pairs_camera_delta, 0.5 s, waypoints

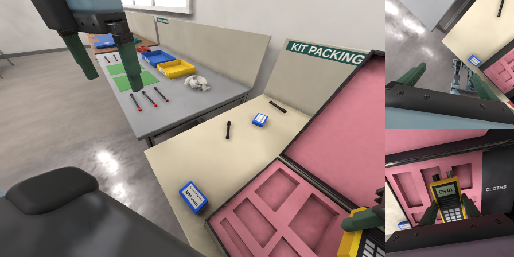R 299 187 208, 0 72 70, 62 55 -56, 55. L -154 -97 245, 0 71 70, 91 29 -30, 110. Base. Head 25 44. Camera 423, 0 -71 -70

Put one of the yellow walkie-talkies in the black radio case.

R: position x=+0 y=+0 z=-1 grip=-10 | L: position x=+0 y=+0 z=-1 | base forward=+31 left=+47 turn_left=-1.8
